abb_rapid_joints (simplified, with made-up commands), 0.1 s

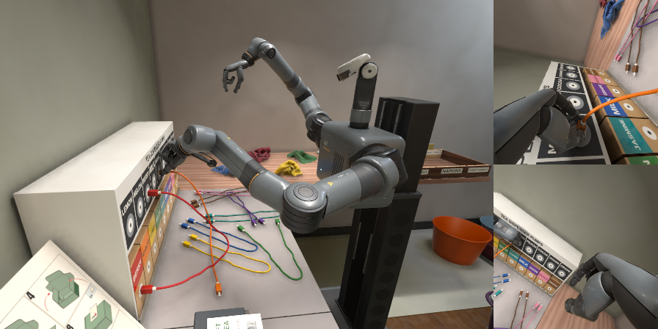R joints 98 115 -52 112 110 -83 30, 456 -349 504, 15 7 -99, 99 2 15, 12, tips 17 26 124, 25 66 125, 6 44 75, -13 40 67. L joints 71 42 -52 93 64 -46 -29, 710 -4 258, 67 -7 -74, -10 98 -18, 1, tips 18 -34 123, 25 -59 125, 6 -45 63, -14 -43 56. Torso joints 554. Base. Camera 538 851 567, -12 -94 -33, -99 13 1
T_ROB_R: MoveAbsJ [98.5,114.6,-52.0,111.8,110.0,-83.0,29.5], v10, fine, tool0;
T_ROB_R: g_MoveTo 12.4;
T_ROB_R: Set_thumb [17.1,26.3,123.5];
T_ROB_R: Set_index [25.3,66.5,125.2];
T_ROB_R: Set_middle [5.6,43.9,74.8];
T_ROB_R: Set_ring [-13.1,40.2,66.9];
T_ROB_L: MoveAbsJ [70.9,41.7,-51.8,92.8,64.0,-46.4,-29.4], v10, fine, tool0;
T_ROB_L: g_MoveTo 1.2;
T_ROB_L: Set_thumb [17.7,-34.0,123.2];
T_ROB_L: Set_index [24.5,-58.7,125.0];
T_ROB_L: Set_middle [5.6,-44.7,63.3];
T_ROB_L: Set_ring [-13.6,-42.9,56.3];
Set_torso [553.8];
Set_base [0.0,0.0,0.0];

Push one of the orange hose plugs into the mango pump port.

T_ROB_R: MoveAbsJ [98.1,113.6,-52.3,111.2,109.4,-82.8,29.5], v40, fine, tool0;
T_ROB_R: Set_thumb [17.2,26.4,123.5];
T_ROB_R: Set_index [25.8,67.1,124.5];
T_ROB_R: Set_middle [5.6,43.2,74.8];
T_ROB_R: Set_ring [-13.1,40.2,67.2];
T_ROB_L: MoveAbsJ [71.5,40.7,-52.0,89.3,65.6,-45.3,-32.5], v150, fine, tool0;
T_ROB_L: g_MoveTo 0.0;
T_ROB_L: Set_thumb [18.7,-58.7,113.5];
T_ROB_L: Set_index [22.5,-35.2,114.1];
T_ROB_L: Set_middle [5.6,-44.8,63.3];
T_ROB_L: Set_ring [-13.3,-42.1,56.8];
Set_base [-0.1,0.0,0.0];
